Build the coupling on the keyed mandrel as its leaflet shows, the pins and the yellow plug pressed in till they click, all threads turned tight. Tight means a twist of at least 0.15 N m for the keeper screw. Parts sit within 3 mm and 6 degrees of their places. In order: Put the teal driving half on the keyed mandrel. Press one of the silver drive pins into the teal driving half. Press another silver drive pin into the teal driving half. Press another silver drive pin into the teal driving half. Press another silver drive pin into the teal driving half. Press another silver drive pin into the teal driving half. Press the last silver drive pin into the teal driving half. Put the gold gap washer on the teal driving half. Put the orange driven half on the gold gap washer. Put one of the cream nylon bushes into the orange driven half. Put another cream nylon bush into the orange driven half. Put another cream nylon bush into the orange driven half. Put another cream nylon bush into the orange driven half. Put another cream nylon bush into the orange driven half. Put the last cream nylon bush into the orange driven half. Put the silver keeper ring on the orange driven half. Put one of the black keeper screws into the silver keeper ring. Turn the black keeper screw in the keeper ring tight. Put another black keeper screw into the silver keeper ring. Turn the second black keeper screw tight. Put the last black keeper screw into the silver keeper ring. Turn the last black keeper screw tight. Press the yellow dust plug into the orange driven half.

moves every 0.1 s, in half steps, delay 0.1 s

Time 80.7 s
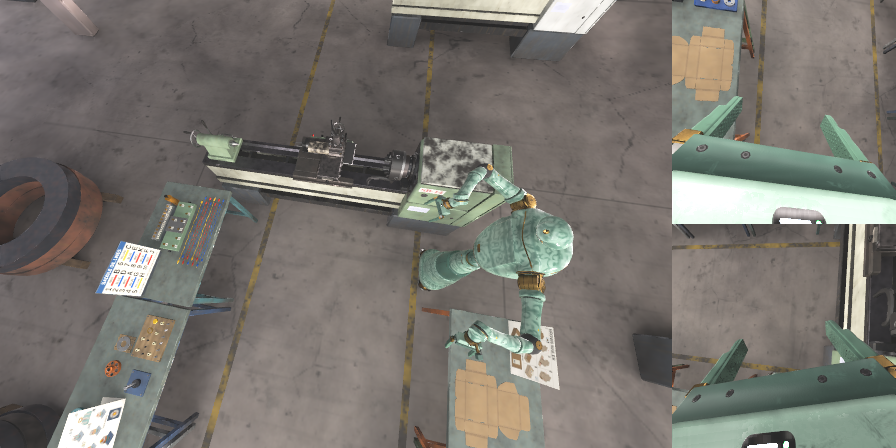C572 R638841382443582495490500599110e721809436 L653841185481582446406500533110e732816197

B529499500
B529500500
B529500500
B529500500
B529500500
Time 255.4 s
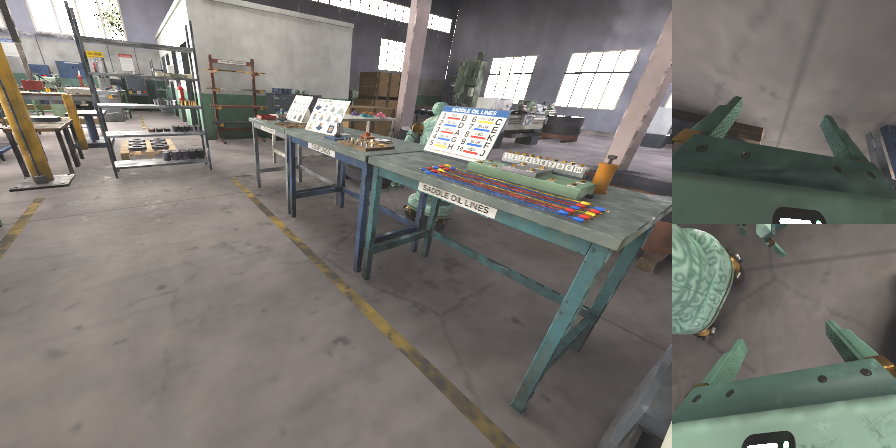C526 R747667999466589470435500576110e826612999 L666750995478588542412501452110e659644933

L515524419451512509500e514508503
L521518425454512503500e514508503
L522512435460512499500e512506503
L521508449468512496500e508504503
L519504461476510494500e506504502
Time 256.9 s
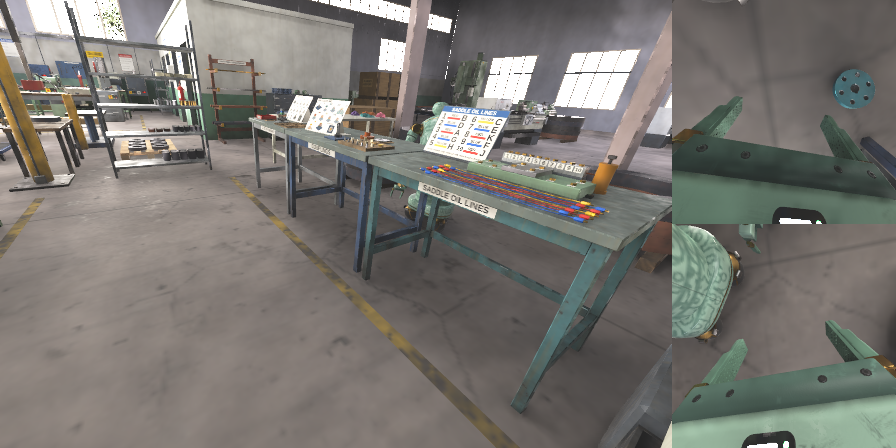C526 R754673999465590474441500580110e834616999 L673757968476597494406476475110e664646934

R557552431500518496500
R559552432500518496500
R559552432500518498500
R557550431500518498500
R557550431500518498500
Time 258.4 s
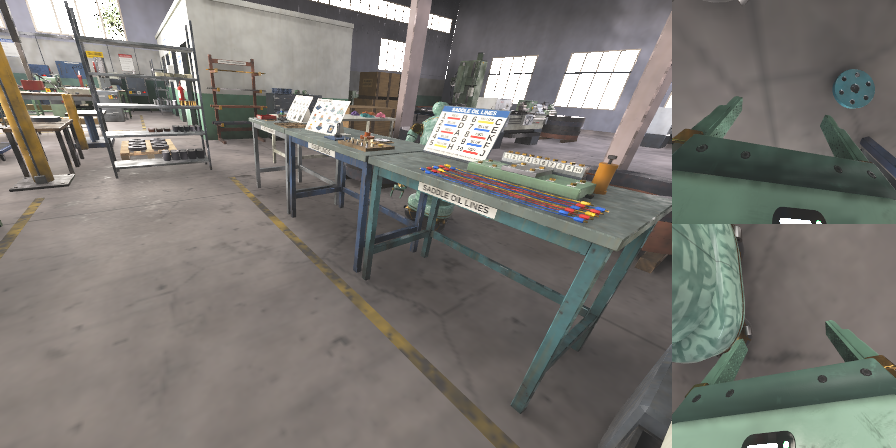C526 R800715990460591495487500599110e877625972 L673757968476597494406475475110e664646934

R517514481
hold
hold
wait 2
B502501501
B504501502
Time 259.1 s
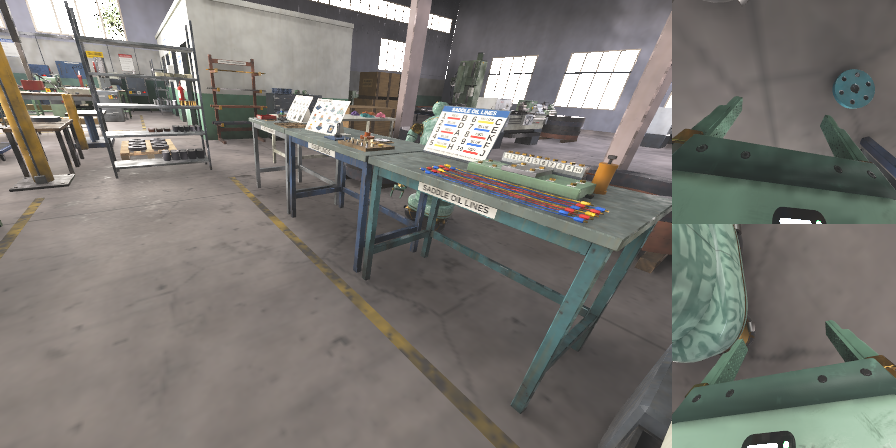C526 R803717987460591496490500600110e879624968 L673757968476597494406475475110e664646934

B506502504
B507502505
B509503506
B512504507
B514504509
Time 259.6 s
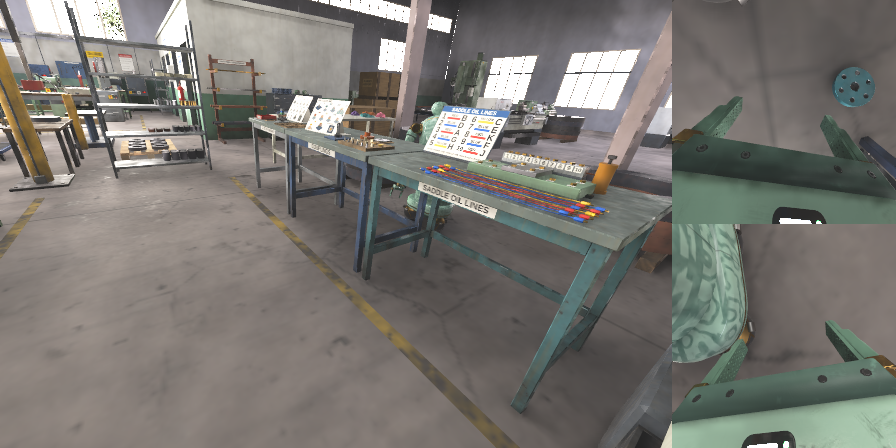C526 R800717991460591495489500599110e876624975 L671757971476597494407475473110e662646936

B515505510
B516506511
B518506512
B520506514
B521507514
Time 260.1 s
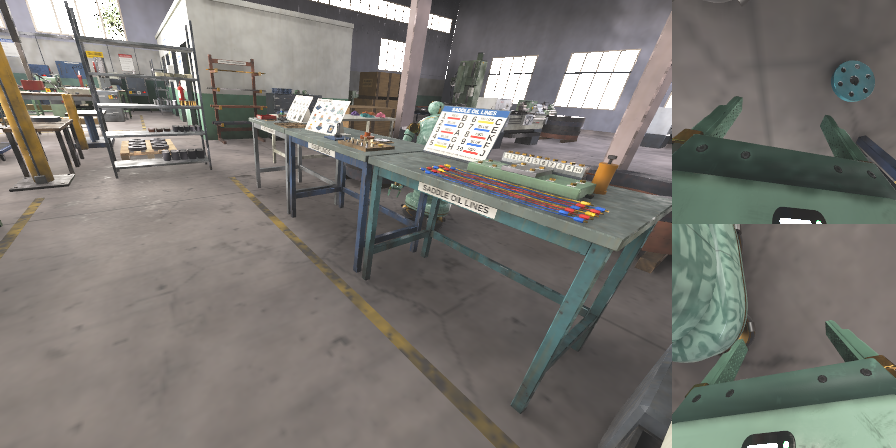C526 R794717999460592494485500599110e871624986 L666757975477597493408475470110e659646940

B523508515
B524508516
B525508517
R500498498 B526508518
B527509518
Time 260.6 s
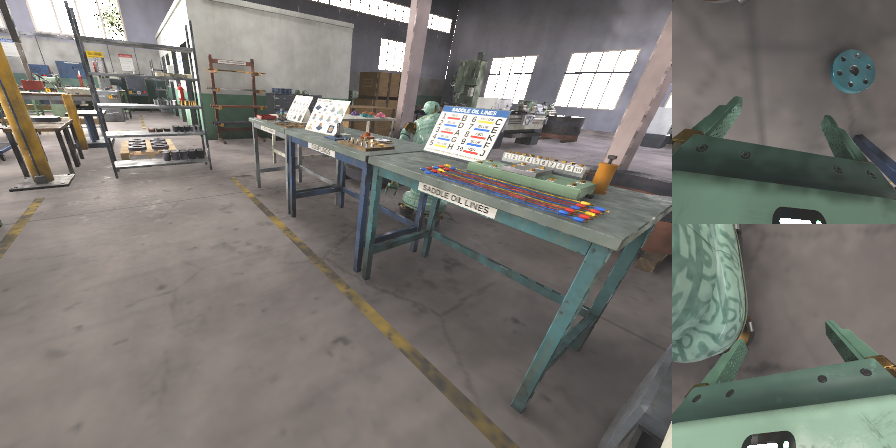C526 R785717999461591492479500598110e862624999 L658757982477597491410475465110e653646947

B528510518
B528510519
B529509520
B530510520
B530510520
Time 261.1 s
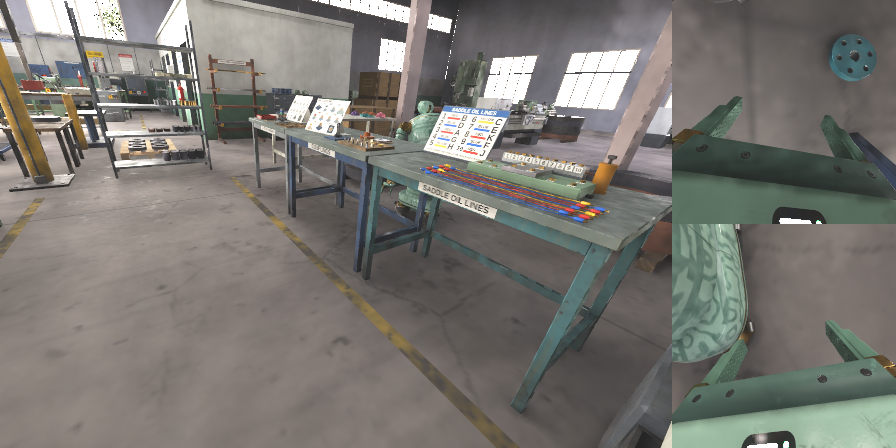C526 R772717999461592489472500596110e850624999 L647757990478597490412475458110e645646954

L500500500500502498500 B530510520
L500498500 B530510520
L500498500500500500500 B530510520
B530510520
B530510520
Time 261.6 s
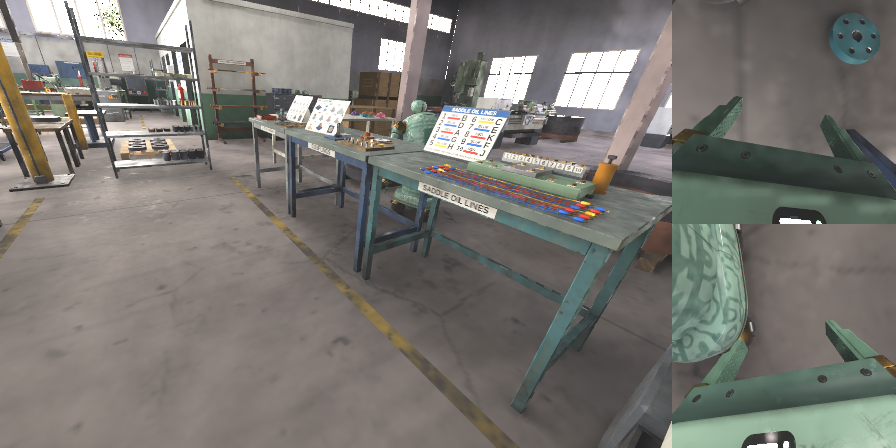C526 R756717999462592486465500594110e835624999 L635757998479597488415476452110e635646962

L500500500 B529510520
B529510519
B528509519
B527509518
B526509518
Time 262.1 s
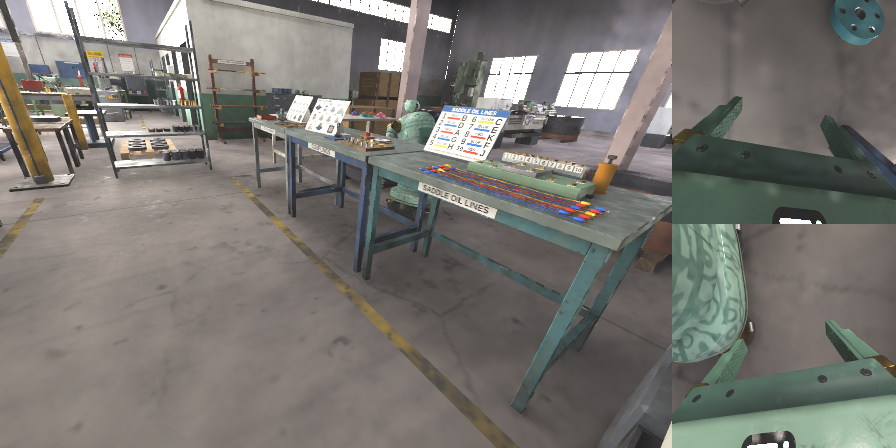C526 R740717999463592483458500591110e818624999 L623757999480597487419476446110e626646969

B525508517
B524508516
B523508515
B522507514
B520506513
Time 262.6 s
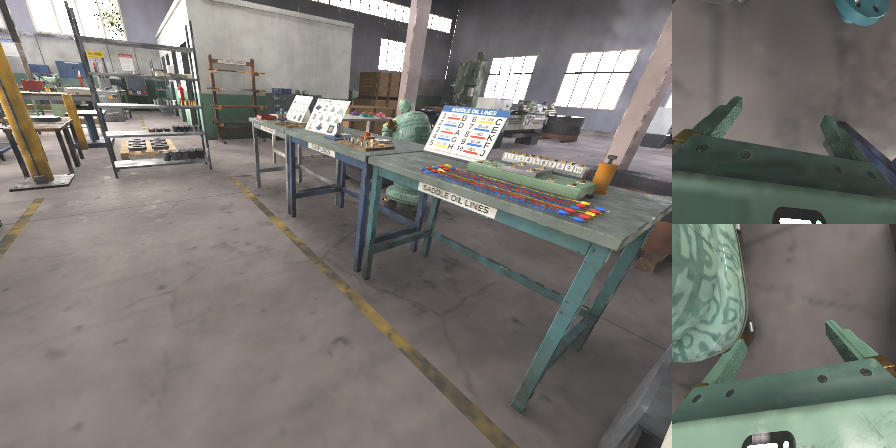C526 R724717999465592481452500588110e801624999 L612757999481597485423476441110e616646974

B518506513
B517506512
B515505510
B513504509
B512504508
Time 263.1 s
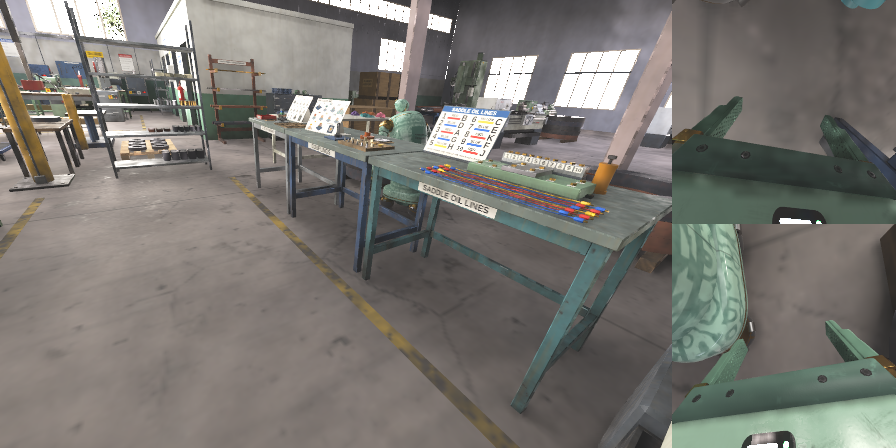C526 R715717999465592479449500586110e792624999 L605757999481597485425476438110e612646977

B510503506
B508502505
B506502504
B504502503
hold
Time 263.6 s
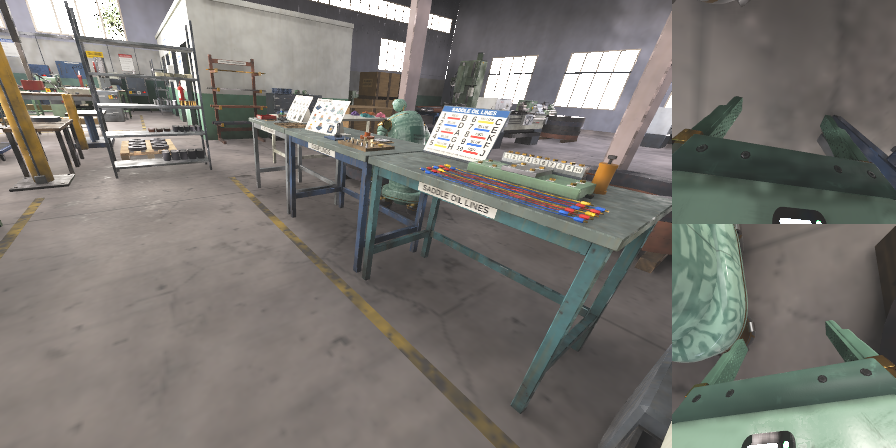C526 R709717999466591478447500585110e785624999 L601757999482597484427476436110e608646978

B501499502
B502498506
B504497513
B506496519
B507494525
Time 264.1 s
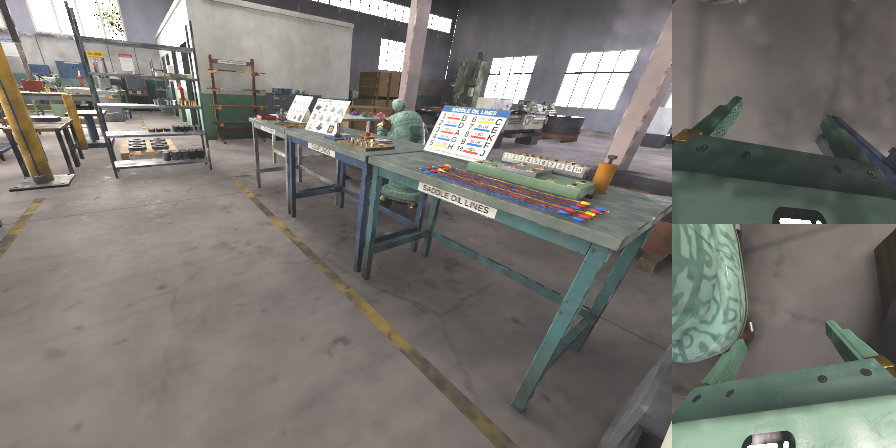C526 R707717999466591478445500583110e783624999 L601757999482597484428476435110e609646978

B509493532
B512491539
B514490544
B515489549
B517488555
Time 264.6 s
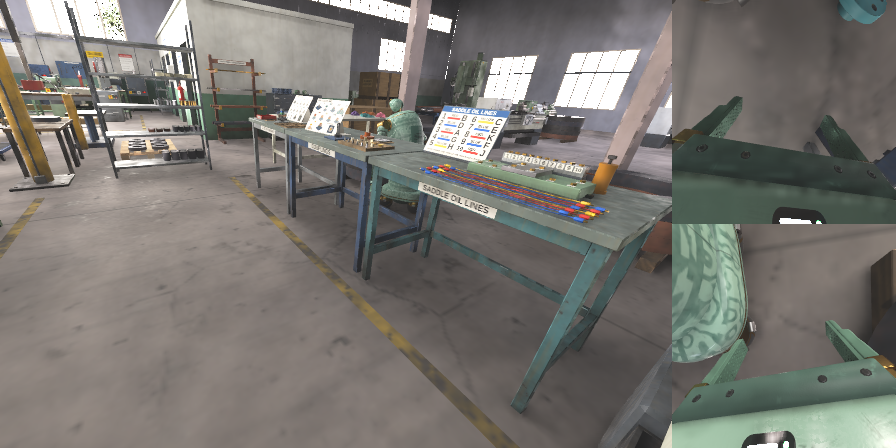C526 R696717999469591474435500576110e769624999 L600757999484597482437476426110e613646973

B518487560
B520486564
B521485568
B523484573
B524484576
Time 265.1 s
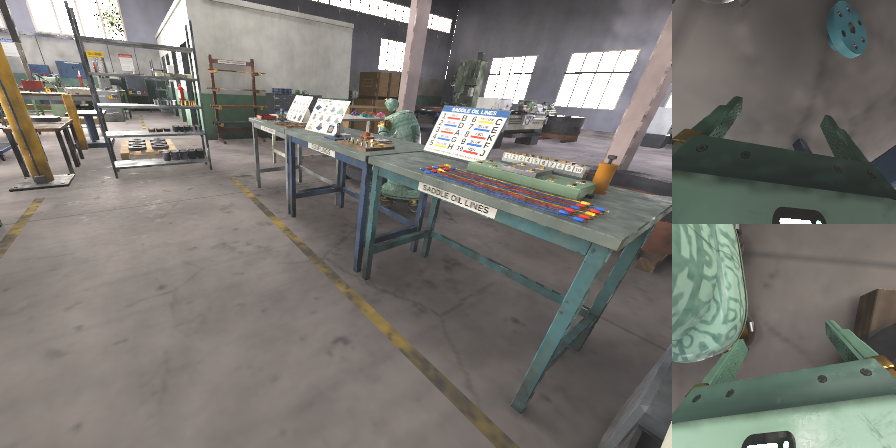C526 R675717999476591467419500559110e740624999 L602757996489597479456476414110e622646966

B524484579
B525483581
B526482583
B527482584
B527482585
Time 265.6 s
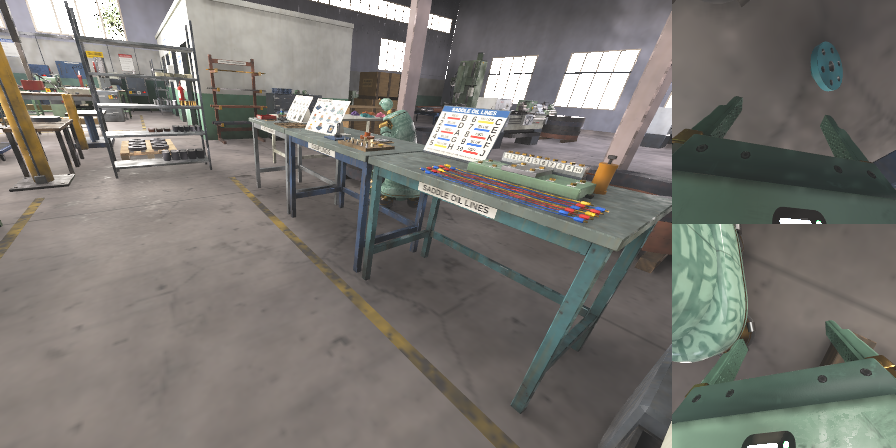C526 R645717999487591462405500532110e694624999 L608757982496597476483476404110e636646960

B527482586
B526482586
B526482586
B527482584
B526483582
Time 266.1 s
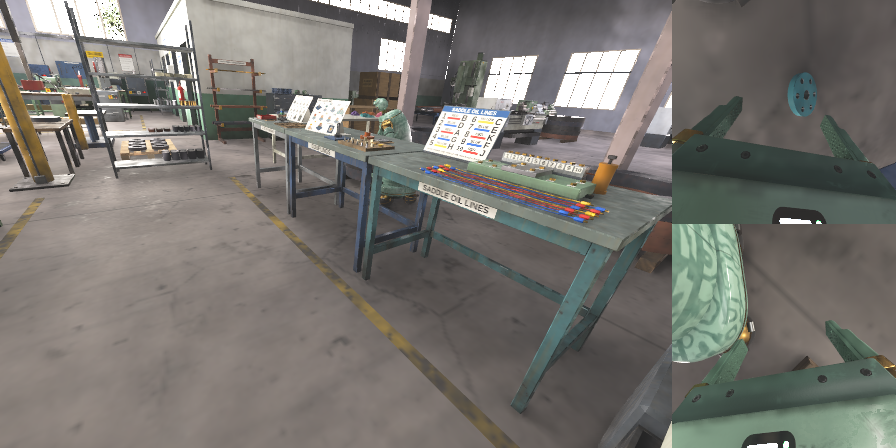C526 R614717999500591460400500501110e641624999 L618757971504597476515476404110e652646958

B525483580
B524483578
B523484574
B522485571
B521486567
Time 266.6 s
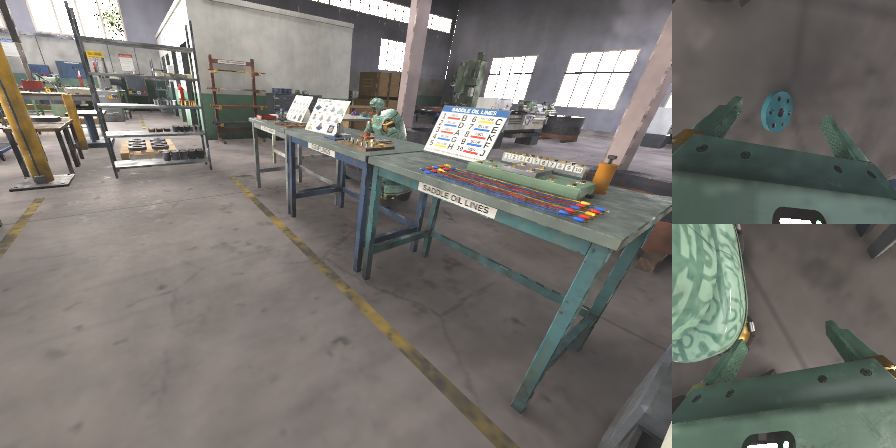C526 R588717999512591461404500471110e592624999 L631757963510597478542476413110e666646961

B520486563
B518487558
B516488553
B514490548
B513491542
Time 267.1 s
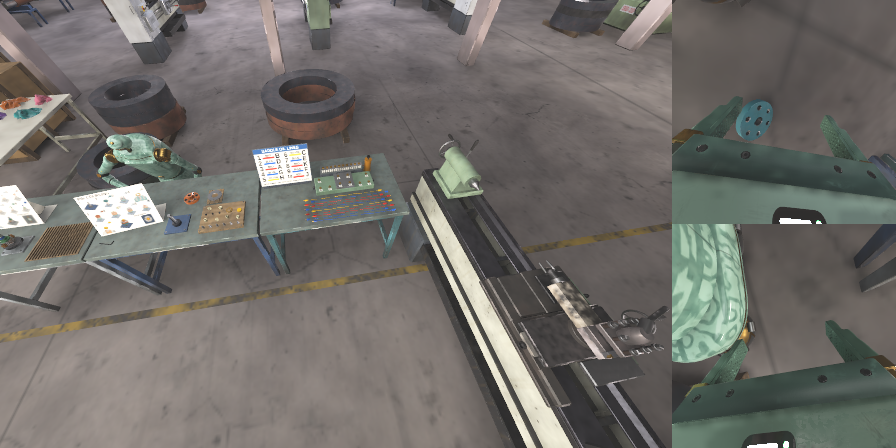C555 R000975649540592505512500401110e000882667 L115999670523597506593476526110e124904704

B511492536
B509493530
B507494524
B505496517
B504498511
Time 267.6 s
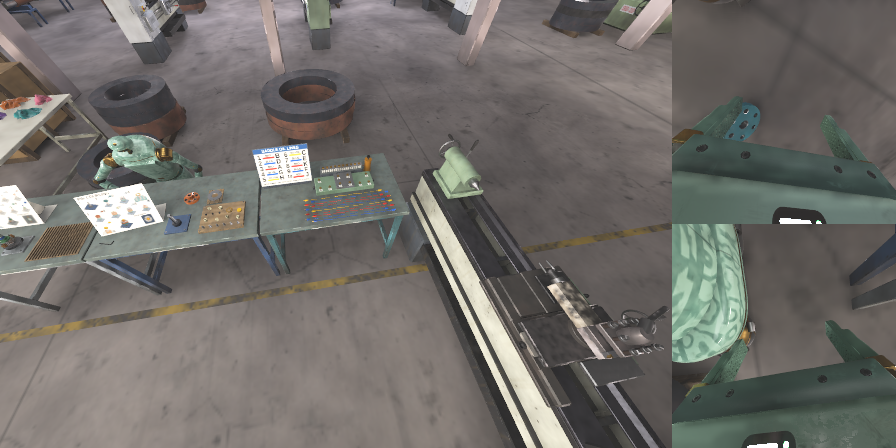C555 R000975638539592510524500403110e000882646 L118999675522597509589476538110e122904711

hold
hold
hold
hold
hold
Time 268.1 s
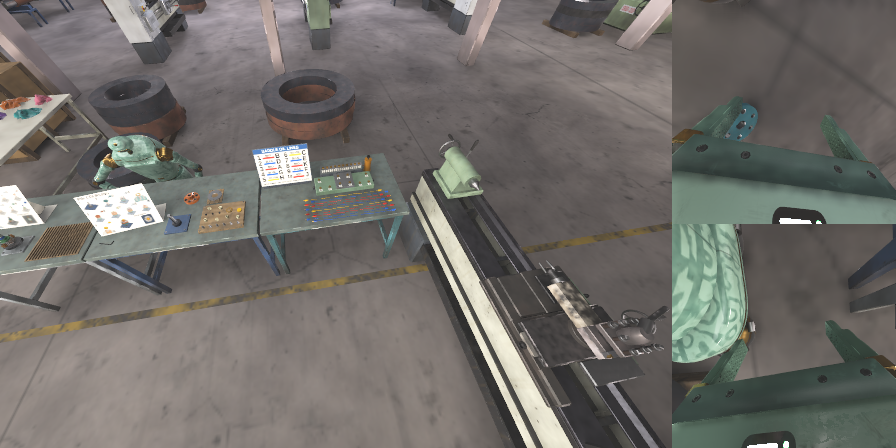C555 R000975636539591511526500403110e000882642 L119999676522597510589476540110e122904712

B502500500
B506500500
B510499500
B514499500
B517498500
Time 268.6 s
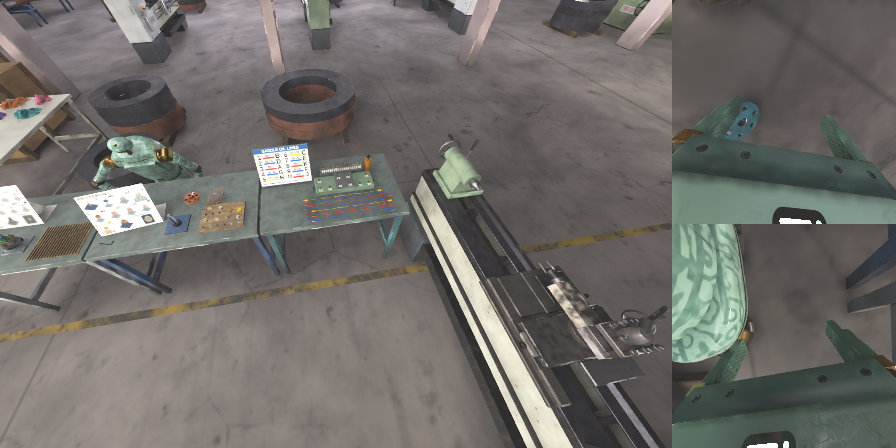C555 R000975633539592511526500403110e000882640 L119999673522597510589476540110e122904709

B520498500
B523498500
B525498500
B527498500
B528498500
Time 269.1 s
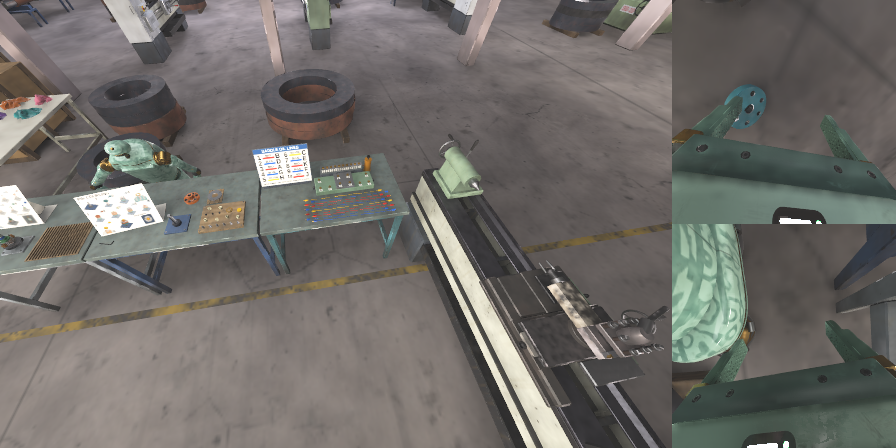C555 R000975621539591511526500403110e000882629 L120999661522597510589476540110e123904698

B528498500
B527498500
B526498500
B524498500
B522498500
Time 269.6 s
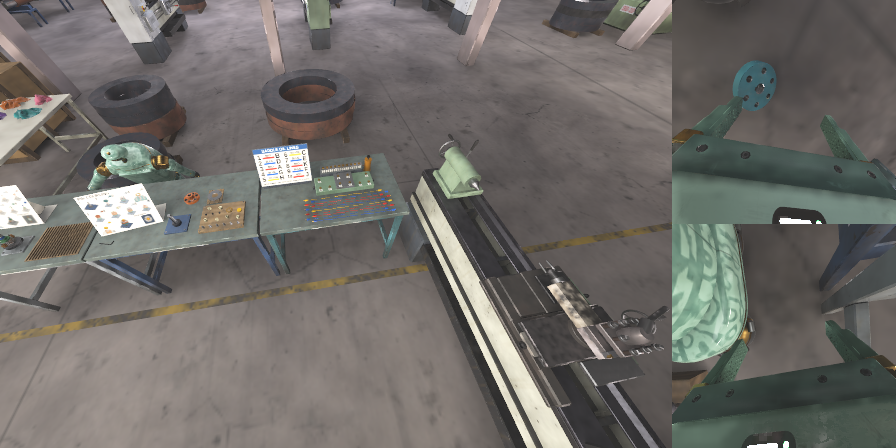C555 R000975607539591511526500403110e000882614 L122999646522597510589476540110e125904683

B519499500
B515499500
B512499500
B508499500
hold
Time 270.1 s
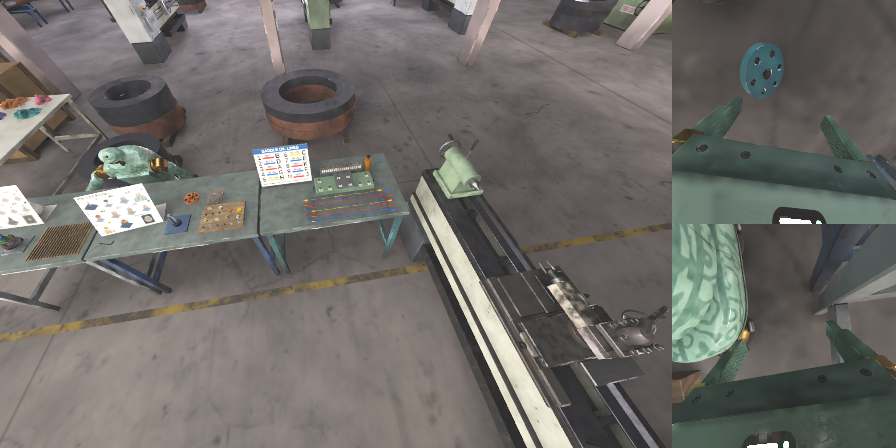C555 R000975598539591511526500403110e000882604 L123999637522597510589476540110e126904673

hold
hold
hold
L494508502
L491518503
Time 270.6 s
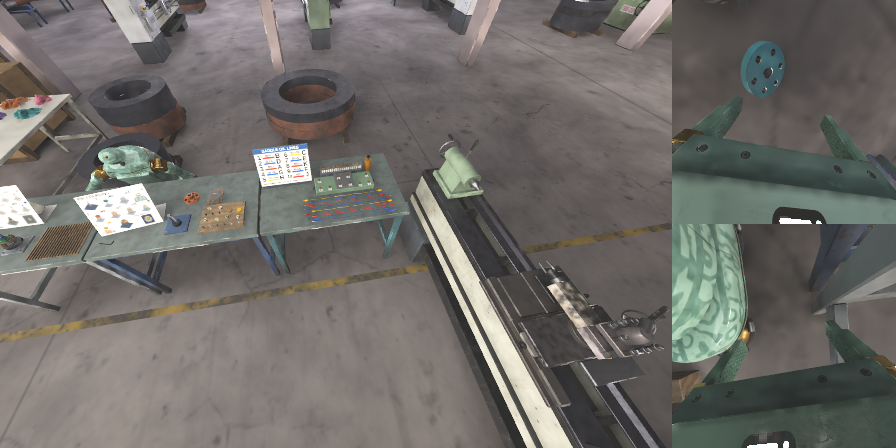C555 R000975598539591511526500403110e000882604 L123999637522597510589476540110e126904673

L485530505
L481538507
L477542508
L477542508
L482540509
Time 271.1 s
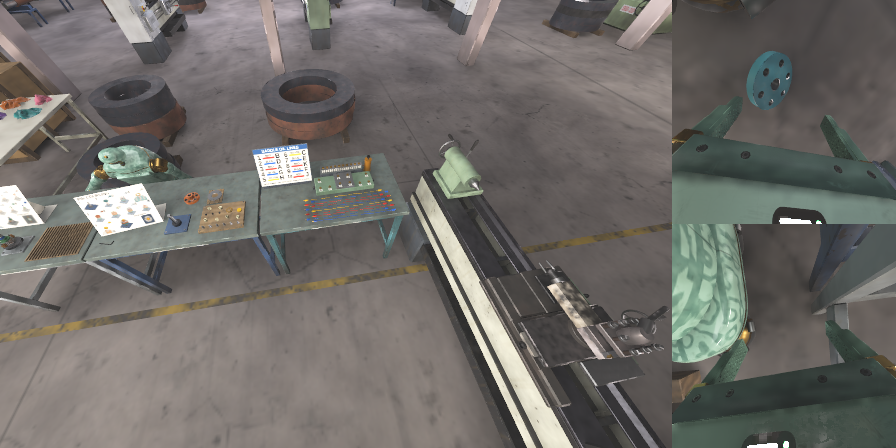C555 R000975598539592511526500403110e000882604 L118999639522597510588476540110e120908668

L486538507
L492532503
L496528501
L498524501
L500520500
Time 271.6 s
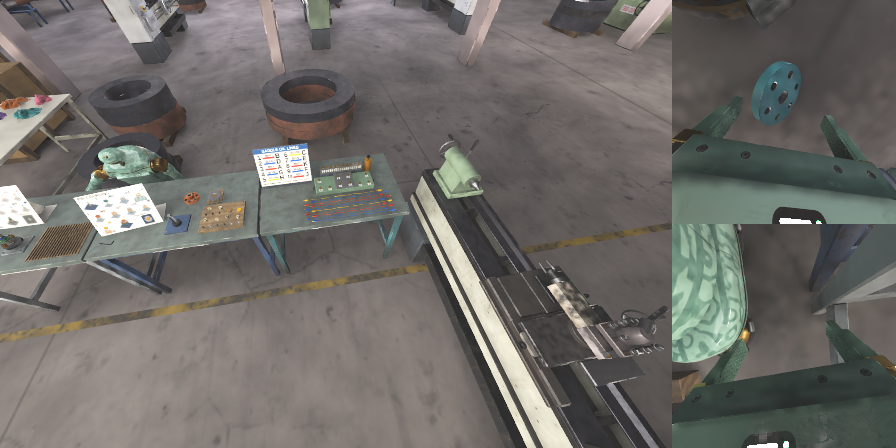C555 R000975598539592511526500403110e000882604 L116999641522597510588476540110e112912658

L500516500
L500514500
L500510500
L500508500
L500508500
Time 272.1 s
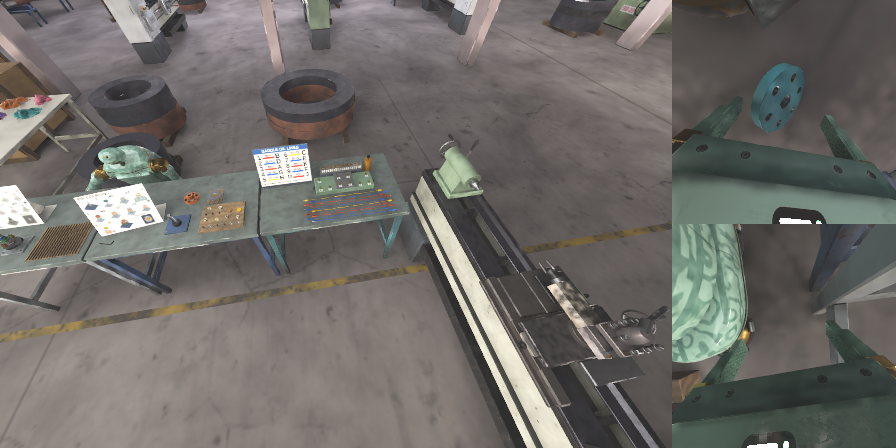C555 R000975598539592511526500403110e000882604 L116999640522597510589476540110e106914648

L501508502
L500506500
Le476500464
hold
hold
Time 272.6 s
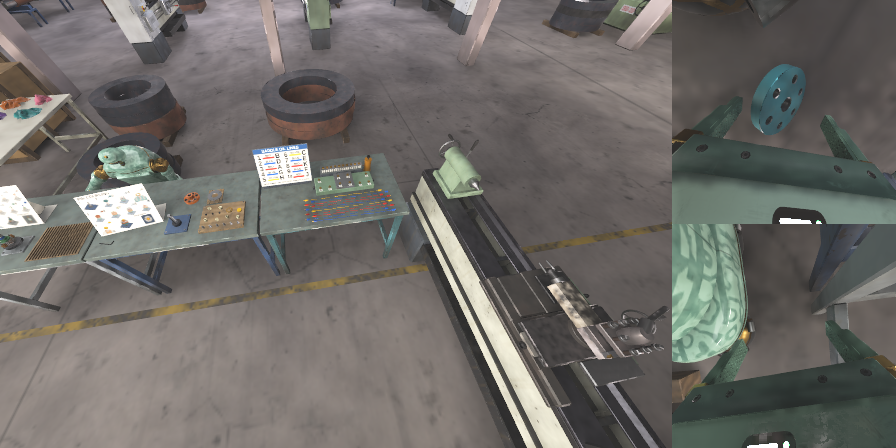C555 R000975598539592511526500403110e000882604 L116999640522597510589476540110e102914641

hold
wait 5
L506500500500502500500
L511500502e508500506
L510500503e504500501
L506500504e497500492
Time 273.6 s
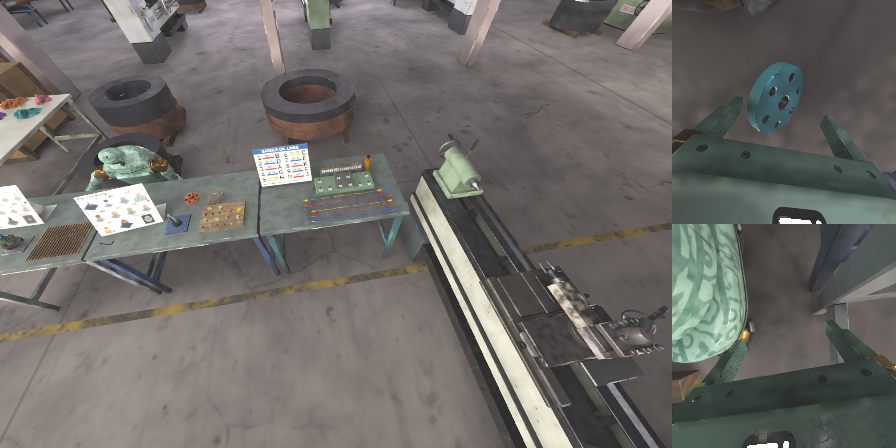C555 R000975598539591511526500403110e000882604 L117999641522597510589476539110e102914640

L503498501e497498492
L504498501
L505498502
L505500502
L503500501
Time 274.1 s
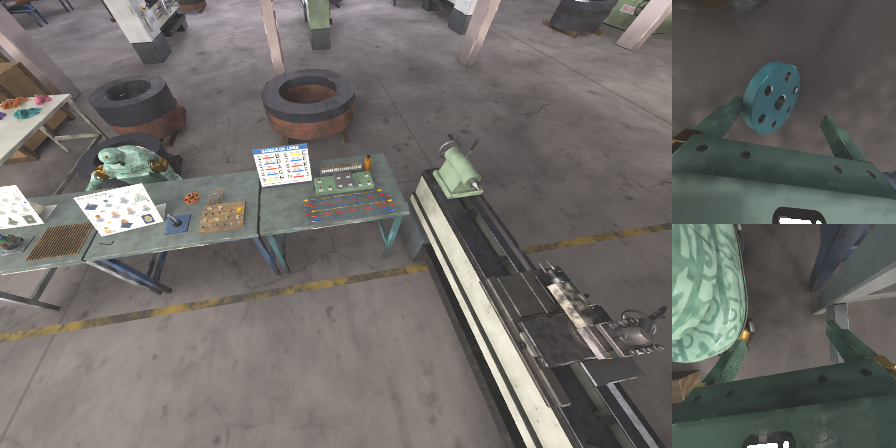C555 R000975598539591511526500403110e000882604 L118999641522597510589476539110e102914639

L503500503e509502518
L505498502e513502531
L508496504
L508494506
L510492505
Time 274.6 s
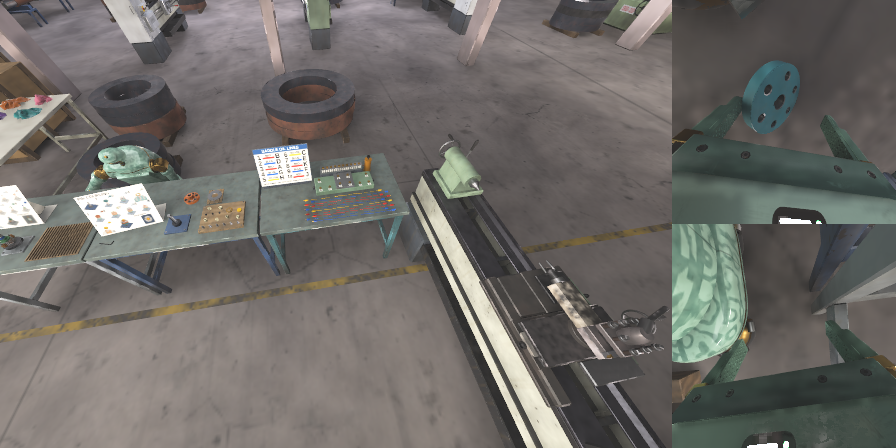C555 R000975598539591511526500403110e000882604 L119999642522597509589476539110e105914646

L510492505
L511492507
L512494504
L513494506
L515492505
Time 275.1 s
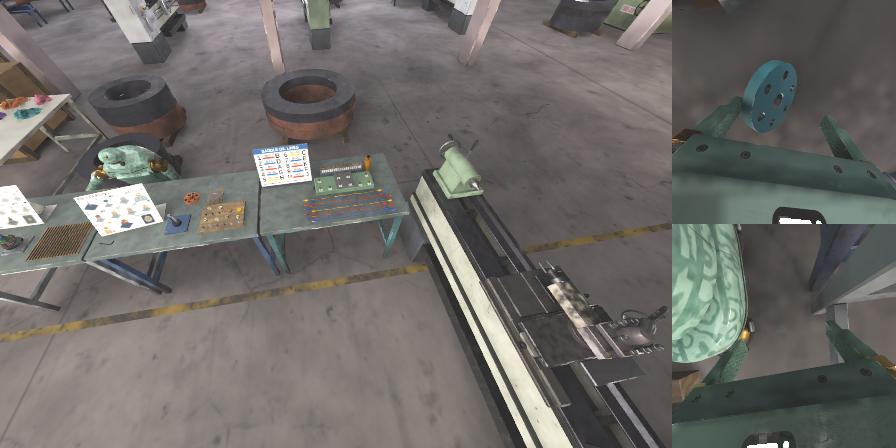C555 R000975598539591511526500403110e000882604 L120999642521597509589477539110e107913652

L515492507
L515494507
L515494505
L515494507
L513494508
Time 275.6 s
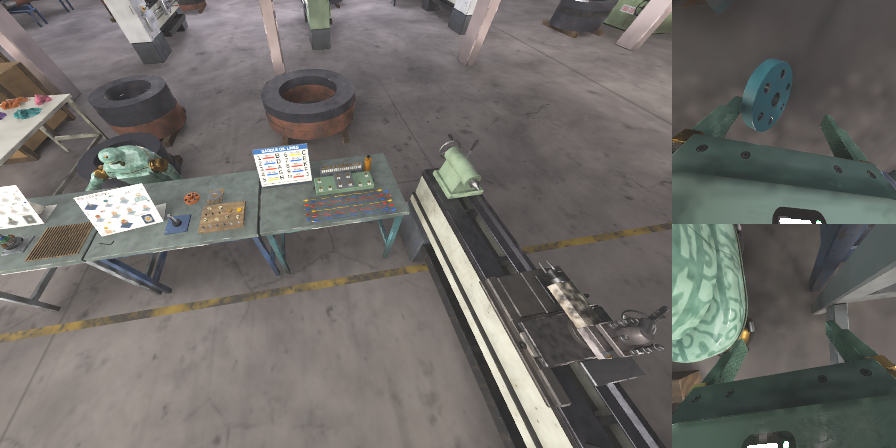C555 R000975598539591511526500403110e000882604 L122999643521597509589477539110e110913657

L515494507
L515494507
L515494507
L513496506
L513496506
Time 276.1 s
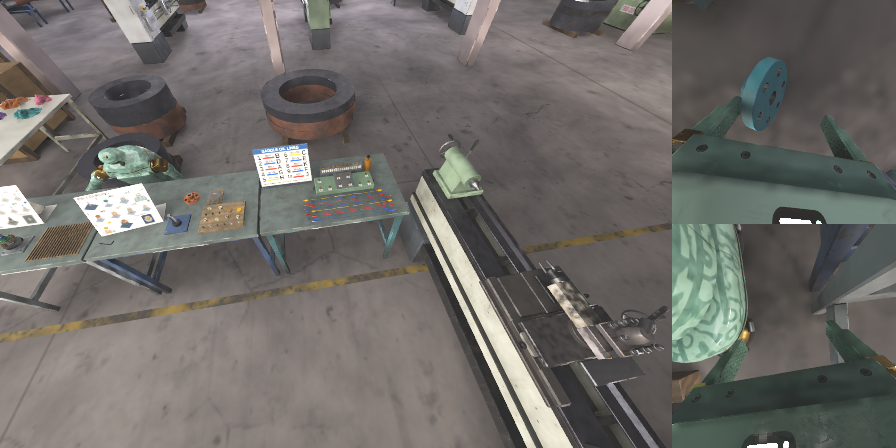C555 R000975598539591511526500403110e000882604 L125999644521597509589477539110e111912659

L513494506
L513494506
L511496507
L511496507
L511496507
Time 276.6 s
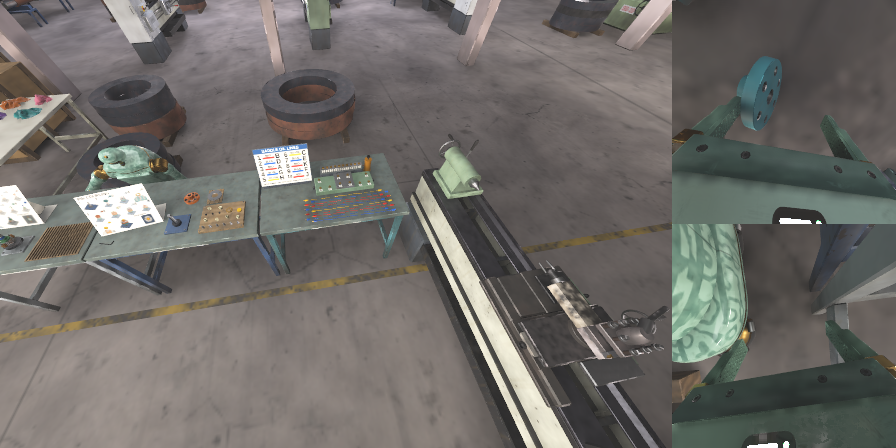C555 R000975598539591511526500403110e000882604 L127999645522597509589476539110e113911661

L513496506
L513496506
hold
L505500502
hold
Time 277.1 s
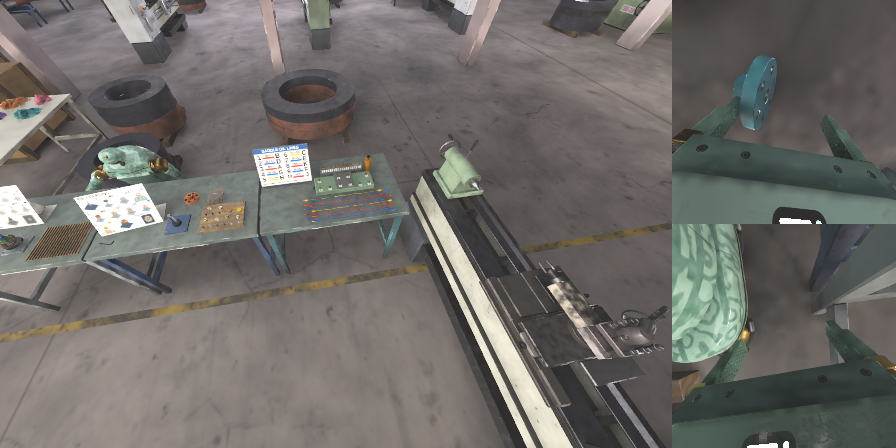C555 R000975598539591511526500403110e000882604 L129999646522597509589476539110e115910663

hold
hold
hold
L497500503500500500493
L495502504502498499487
L495502504
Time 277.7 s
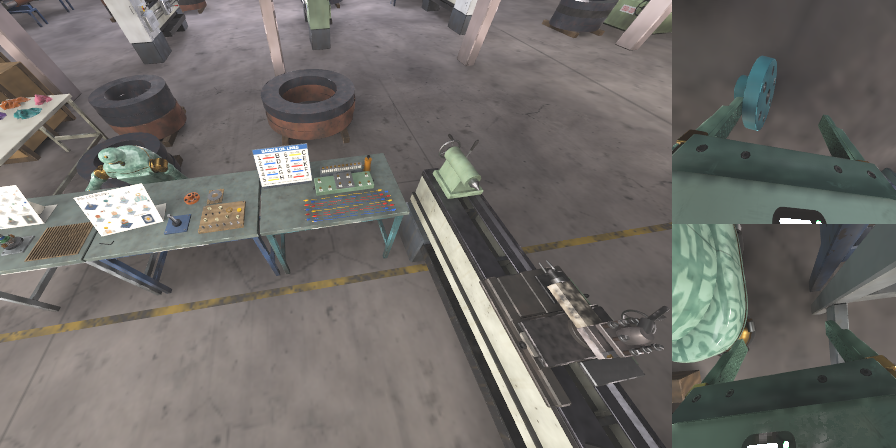C555 R000975598539591511526500403110e000882604 L129999646522597510589476539097e115911662

L493504498500500500493
L495504498
L495504498500500500493
L497502499
L495502498500500500493
